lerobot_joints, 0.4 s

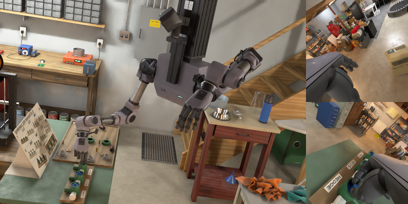R joints 7 10 95 38 -77 -50, 483 -247 83, 0 0 -100, 64 77 0, 7, tips 15 36 124, 22 59 125, 5 56 125, -12 43 57, -28 39 52. L joints -23 143 74 -26 44 166, 592 425 634, 0 0 -100, -100 0 0, 96, tips 15 12 123, 26 -105 124, 5 -106 125, -16 -106 122, -40 -102 103. Torso joints 792. Base. Camera 1642 995 1148, -76 -54 -36, -62 77 16
{"right_j1.pos": 7.1, "right_j2.pos": 9.9, "right_j3.pos": 94.8, "right_j4.pos": 38.2, "right_j5.pos": -77.3, "right_j6.pos": -49.8, "right_grip.pos": 7, "right_thumb_x.pos": 15.0, "right_thumb_y.pos": 35.6, "right_thumb_z.pos": 124.2, "right_index_x.pos": 21.5, "right_index_y.pos": 59.0, "right_index_z.pos": 125.2, "right_middle_x.pos": 5.0, "right_middle_y.pos": 55.9, "right_middle_z.pos": 125.2, "right_ring_x.pos": -11.7, "right_ring_y.pos": 42.5, "right_ring_z.pos": 57.1, "right_little_x.pos": -27.5, "right_little_y.pos": 39.1, "right_little_z.pos": 51.9, "left_j1.pos": -22.8, "left_j2.pos": 142.9, "left_j3.pos": 73.6, "left_j4.pos": -25.7, "left_j5.pos": 44.2, "left_j6.pos": 165.9, "left_grip.pos": 100, "left_thumb_x.pos": 15.0, "left_thumb_y.pos": 12.0, "left_thumb_z.pos": 123.1, "left_index_x.pos": 25.9, "left_index_y.pos": -105.4, "left_index_z.pos": 124.4, "left_middle_x.pos": 5.0, "left_middle_y.pos": -106.2, "left_middle_z.pos": 125.3, "left_ring_x.pos": -16.1, "left_ring_y.pos": -106.4, "left_ring_z.pos": 121.7, "left_little_x.pos": -39.7, "left_little_y.pos": -102.0, "left_little_z.pos": 103.2, "t1.pos": 791.7, "forward.pos": 0.0, "left.pos": 0.0, "turn_left.pos": 0.0}

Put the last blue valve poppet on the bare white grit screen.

{"right_j1.pos": 5.3, "right_j2.pos": 13.1, "right_j3.pos": 99.3, "right_j4.pos": 41.0, "right_j5.pos": -79.0, "right_j6.pos": -47.7, "right_grip.pos": 24, "right_thumb_x.pos": 14.9, "right_thumb_y.pos": 25.4, "right_thumb_z.pos": 123.8, "right_index_x.pos": 22.6, "right_index_y.pos": 67.3, "right_index_z.pos": 125.0, "right_middle_x.pos": 5.0, "right_middle_y.pos": 67.4, "right_middle_z.pos": 124.9, "right_ring_x.pos": -11.7, "right_ring_y.pos": 41.5, "right_ring_z.pos": 61.1, "right_little_x.pos": -27.5, "right_little_y.pos": 38.1, "right_little_z.pos": 55.9, "left_j1.pos": -22.8, "left_j2.pos": 142.9, "left_j3.pos": 73.6, "left_j4.pos": -25.7, "left_j5.pos": 44.2, "left_j6.pos": 165.9, "left_grip.pos": 100, "left_thumb_x.pos": 15.0, "left_thumb_y.pos": 11.9, "left_thumb_z.pos": 123.1, "left_index_x.pos": 25.9, "left_index_y.pos": -105.4, "left_index_z.pos": 124.4, "left_middle_x.pos": 5.0, "left_middle_y.pos": -106.2, "left_middle_z.pos": 125.3, "left_ring_x.pos": -16.1, "left_ring_y.pos": -106.3, "left_ring_z.pos": 121.7, "left_little_x.pos": -39.7, "left_little_y.pos": -102.0, "left_little_z.pos": 103.2, "t1.pos": 791.7, "forward.pos": 0.0, "left.pos": 0.2, "turn_left.pos": 0.0}
